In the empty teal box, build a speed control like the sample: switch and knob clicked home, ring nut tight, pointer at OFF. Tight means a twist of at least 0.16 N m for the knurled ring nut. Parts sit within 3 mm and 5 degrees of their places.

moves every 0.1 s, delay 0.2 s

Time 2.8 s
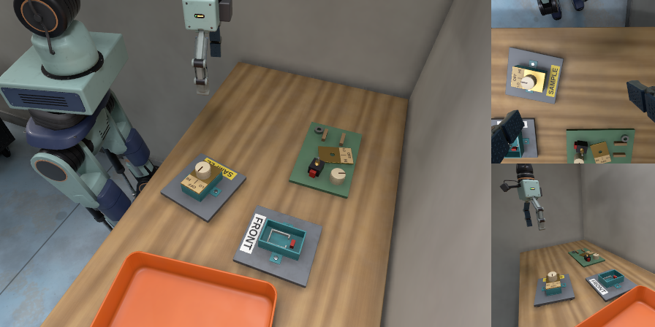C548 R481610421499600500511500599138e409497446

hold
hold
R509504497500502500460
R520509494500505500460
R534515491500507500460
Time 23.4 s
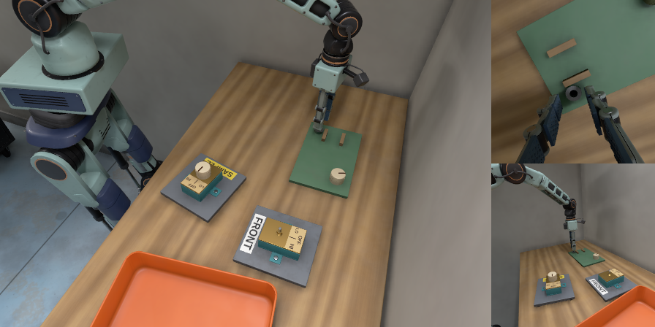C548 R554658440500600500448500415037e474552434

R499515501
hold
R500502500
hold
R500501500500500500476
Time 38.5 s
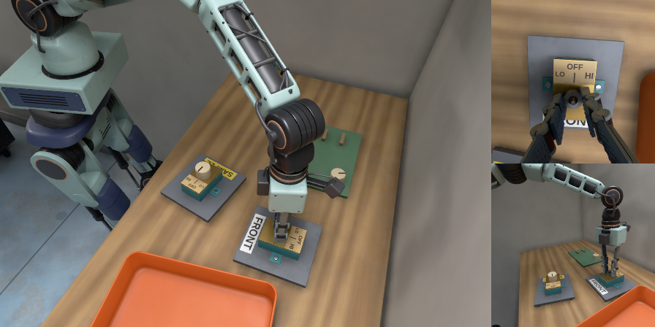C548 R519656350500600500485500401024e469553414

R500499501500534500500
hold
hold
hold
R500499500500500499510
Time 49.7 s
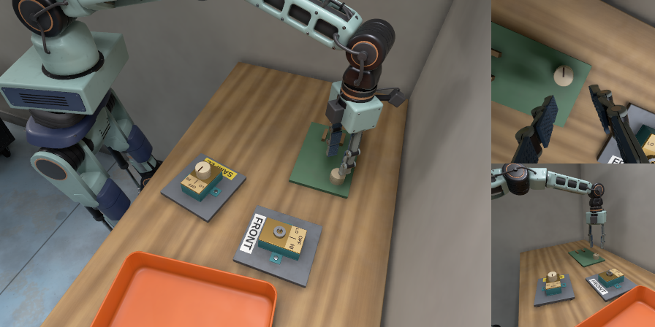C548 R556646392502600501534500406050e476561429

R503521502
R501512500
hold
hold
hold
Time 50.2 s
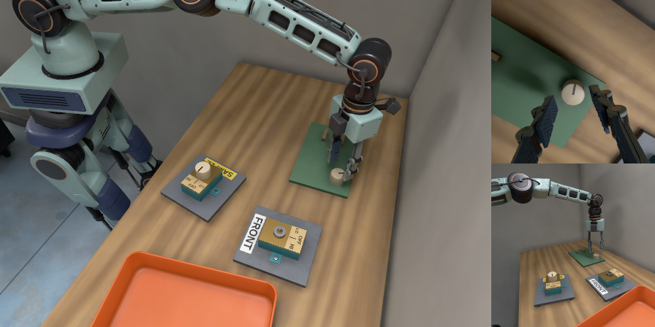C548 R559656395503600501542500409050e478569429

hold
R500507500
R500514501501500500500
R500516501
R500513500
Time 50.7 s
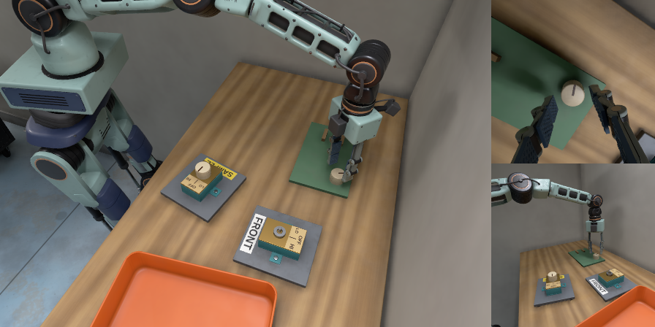C548 R559658395503600501542500409050e479569429

R500507500
hold
hold
R500500500500500500472
hold
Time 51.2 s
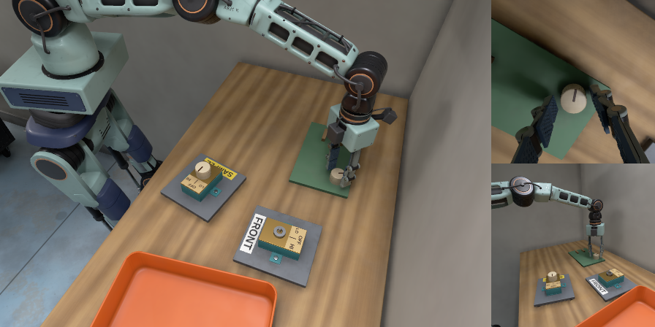C548 R559663395503600502542500409050e479573429

hold
hold
hold
hold
hold
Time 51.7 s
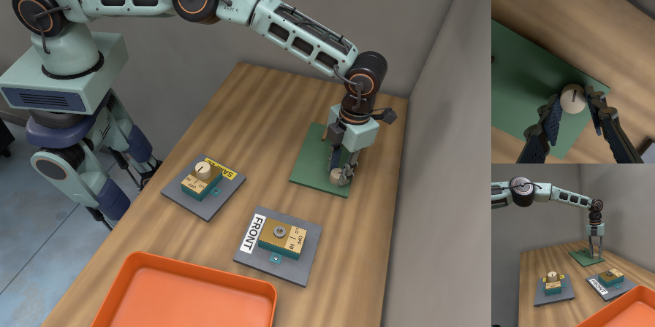C548 R559663395503600502542500409035e479573429

hold
R500490500
R499477499
R498463498500501500500
R494456494500502500500
R484459483500504501500
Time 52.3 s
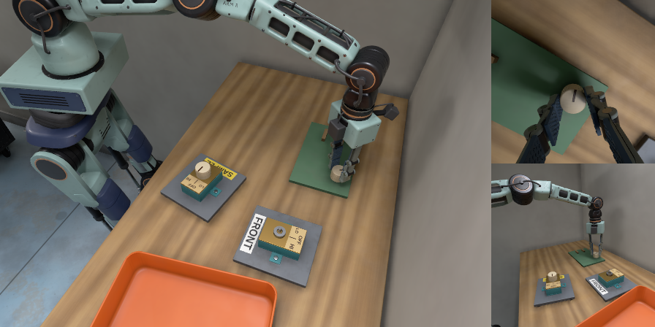C548 R559658395503600502542500409035e478570429

R473468471500507501500e490468499
R465482460500509500500
R462493456500510500500
R460499454500510501500
R459501454500511501500
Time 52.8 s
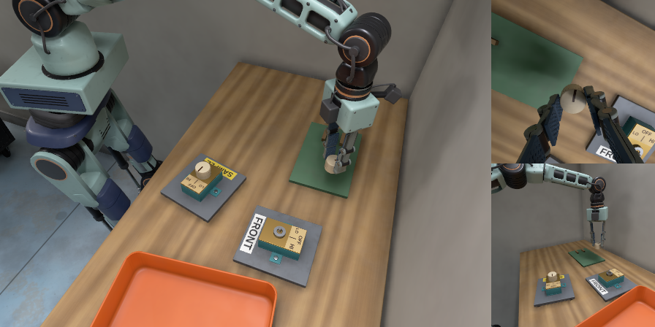C548 R549640383503600501533500406035e474553429

R460501455500510500500
R462501456500510500500
R468506463500509501500
R474513471499507501500
R484518483499504500500
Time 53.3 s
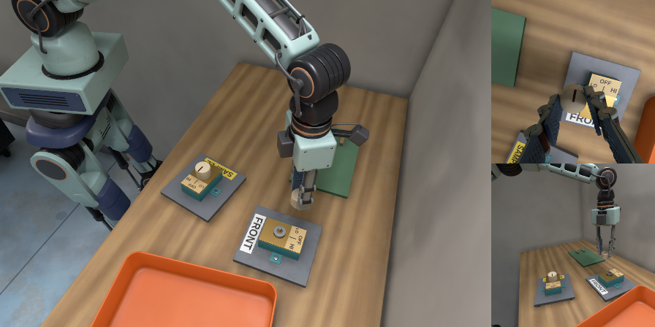C548 R527640359504600501514501401035e467545419

R493517492
R498511497
hold
hold
hold
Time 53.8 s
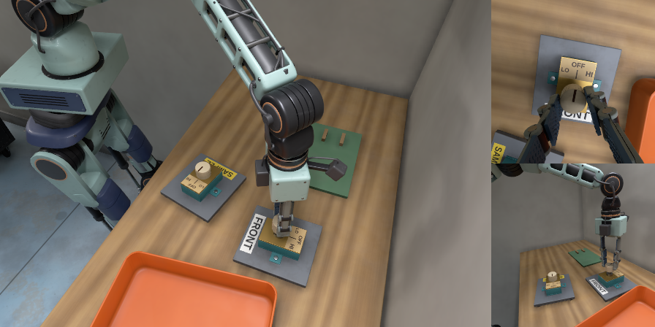C548 R520647350503600501507500400035e466547414

R500501500
R499503500
R499506500
R500508500
R501511500
R500512500
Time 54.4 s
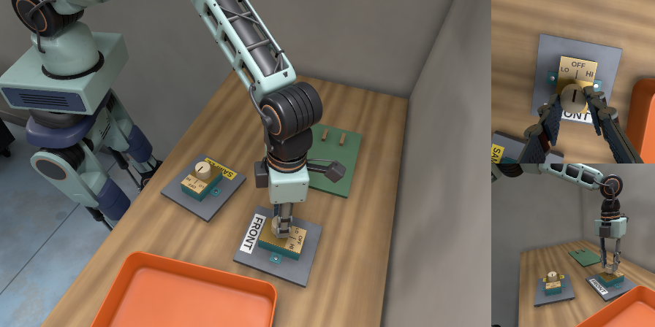C548 R519649350503600501507500400035e466547414

R500514500
R500516500
R500522500
R500526500
R500526501
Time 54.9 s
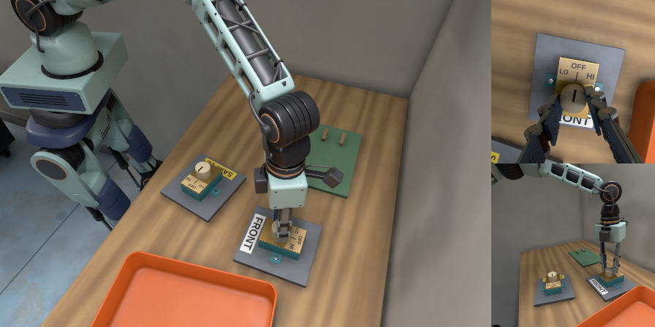C548 R519652350504600500507500400035e467550414

hold
hold
R500515500
R500507500
R500502500
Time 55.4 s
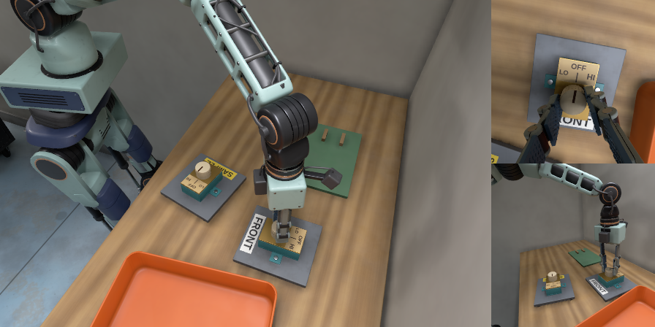C548 R519653350505600500507500400035e467550413

R500498500
R500497500
hold
hold
R500498500501500500525
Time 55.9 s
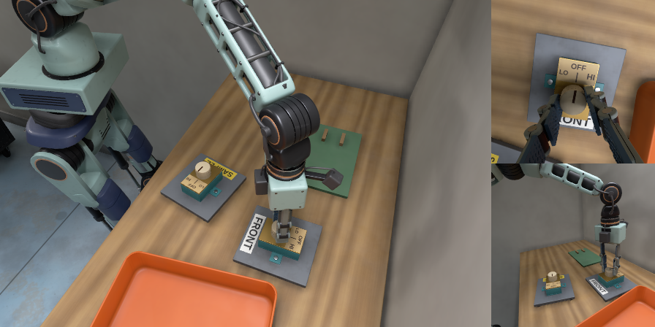C548 R520653350504600500507500400034e467549414

R500499500
hold
R499500501
R499490501
R499477501
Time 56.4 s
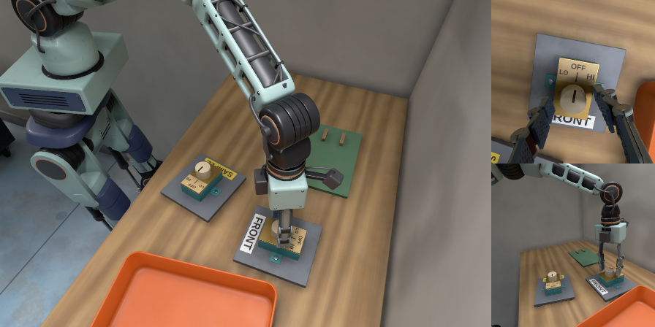C548 R520653350504600501507500400060e467549414

R494465505
R486459510
R476462518
R471470523500500501500e484463527
R474479520e487472523
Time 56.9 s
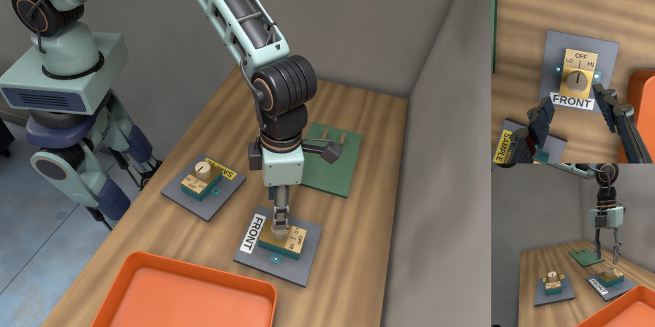C548 R515637353504600500507500400060e463540418

R482487514
R490494507
hold
hold
hold
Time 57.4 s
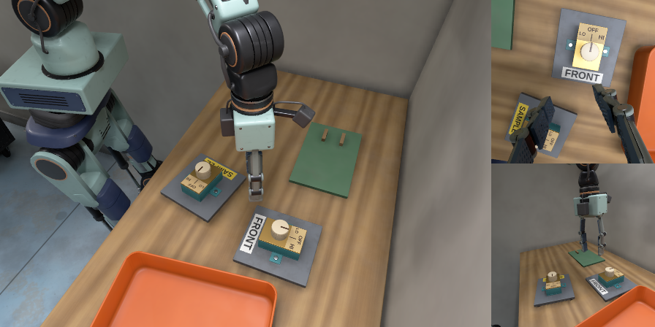C548 R505629361504600500507500400060e457526428

hold
hold
hold
hold
hold
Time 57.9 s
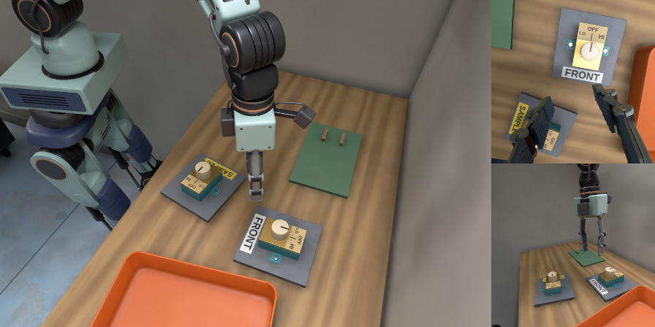C548 R505629361503600501507500400060e457526427

hold
hold
hold
hold
hold
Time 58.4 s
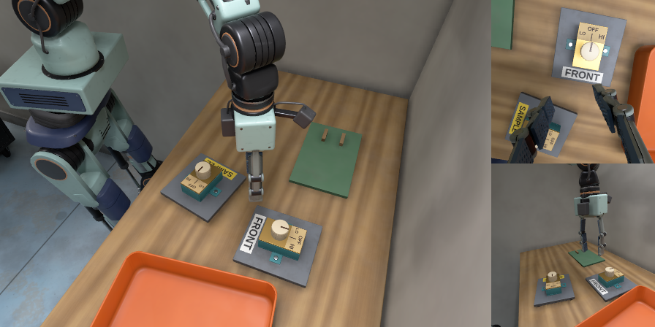C548 R505629361503600501507500400060e457526427

done
